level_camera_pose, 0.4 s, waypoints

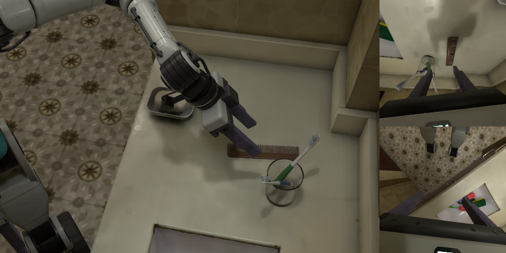R -343 728 251, 0 100 0, 83 0 55, 128. L 110 892 615, 58 82 -2, -5 7 100, 68. Camera 1017, -3 81 59, 100 3 0
R414682313500600500583500555128 L528723404558582498495507600068

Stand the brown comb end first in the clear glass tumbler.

L526740414544590497507500600072
